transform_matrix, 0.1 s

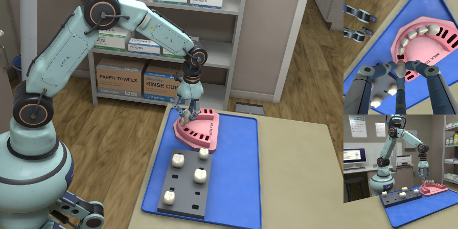R 486 85 121, -1 0 -100, 100 -4 -1, 22, tips 0 -20 146, 16 9 146, -16 9 146. Base. Camera 246 -971 905, 13 80 -59, 99 -13 5
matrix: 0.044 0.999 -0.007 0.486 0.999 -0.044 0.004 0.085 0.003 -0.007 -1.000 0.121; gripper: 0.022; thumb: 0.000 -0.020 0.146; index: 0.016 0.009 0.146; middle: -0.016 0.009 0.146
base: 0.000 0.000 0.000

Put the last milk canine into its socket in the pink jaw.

matrix: 0.046 0.999 -0.004 0.486 0.999 -0.045 0.010 0.084 0.010 -0.004 -1.000 0.118; gripper: 0.007; thumb: 0.000 -0.013 0.143; index: 0.007 0.003 0.141; middle: -0.007 0.005 0.141
